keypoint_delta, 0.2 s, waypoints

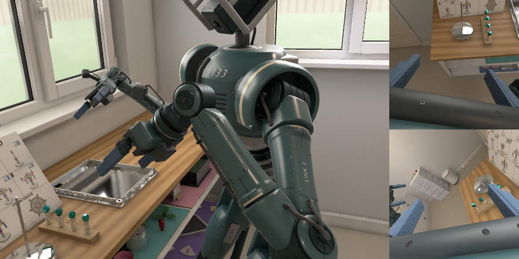R -365 310 1140, -27 28 -92, -72 57 39, 110. L -151 304 663, -70 68 21, 51 27 81, 110. Base. Camera 660, -1 33 94, 100 3 0

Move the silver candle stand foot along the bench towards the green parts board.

R465512465511488501527512488 L500500500 B500500500
